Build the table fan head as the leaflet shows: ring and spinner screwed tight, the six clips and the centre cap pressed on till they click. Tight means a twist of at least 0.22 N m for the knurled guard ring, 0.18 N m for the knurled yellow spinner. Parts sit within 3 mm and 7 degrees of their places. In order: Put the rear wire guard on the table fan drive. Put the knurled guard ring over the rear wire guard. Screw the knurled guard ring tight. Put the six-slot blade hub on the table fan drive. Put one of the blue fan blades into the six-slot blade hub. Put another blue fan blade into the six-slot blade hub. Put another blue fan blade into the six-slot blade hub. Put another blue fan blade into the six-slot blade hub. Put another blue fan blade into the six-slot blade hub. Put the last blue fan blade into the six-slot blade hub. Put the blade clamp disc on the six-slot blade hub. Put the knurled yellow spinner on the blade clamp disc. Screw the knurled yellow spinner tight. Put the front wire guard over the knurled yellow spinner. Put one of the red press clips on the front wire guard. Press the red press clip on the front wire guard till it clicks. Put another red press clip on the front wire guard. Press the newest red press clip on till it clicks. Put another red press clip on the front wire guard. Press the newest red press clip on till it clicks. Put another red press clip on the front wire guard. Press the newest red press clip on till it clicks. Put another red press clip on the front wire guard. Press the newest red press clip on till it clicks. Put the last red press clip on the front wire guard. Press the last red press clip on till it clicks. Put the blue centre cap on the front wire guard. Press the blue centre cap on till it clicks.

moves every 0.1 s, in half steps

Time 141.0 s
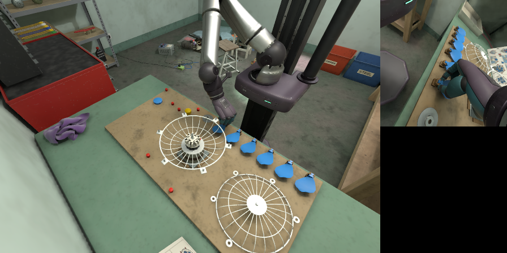C548 R535644383499600501567501426002t515534624i517556625m507545563r490543556l478542551e523546476

R500492502480500482500
R504492498502500502500
R506492496516500516500
R506492496516500516500
hold
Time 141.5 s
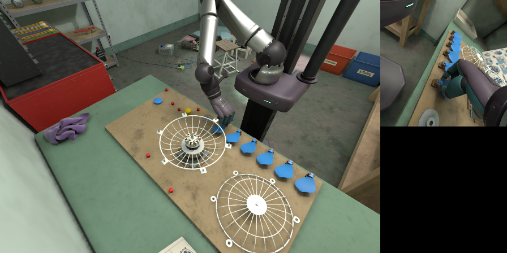C548 R535644383501600498567498426002t515534624i517556626m507545563r490543556l478542551e523548477

R502492500504500504500
hold
hold
hold
R504492498510500510500
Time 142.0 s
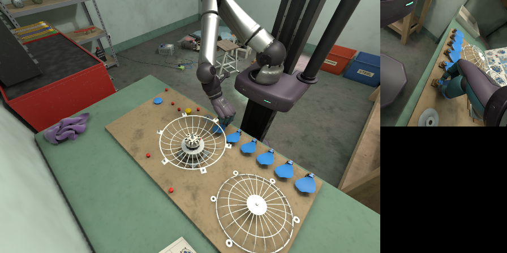C548 R535644383500600500567500426002t515534624i517556626m507545563r490543556l478542551e523546476

R504492498518500518500
R504492498518500518500
R504492500508500508500
R500492504484500484500
R498492506467500467500
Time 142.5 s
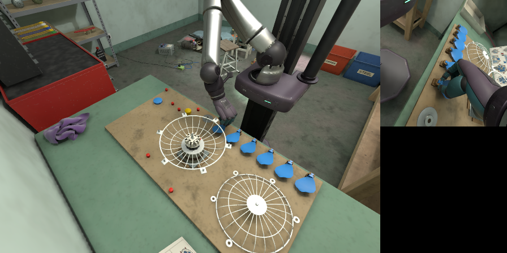C548 R535644383494600506567509426002t515533624i517556625m507545563r490543556l478542551e524540470

R498492506467500467500
R500492502482500484500
R504492498512500512500
R508492494533500533500
R508492494533500533500
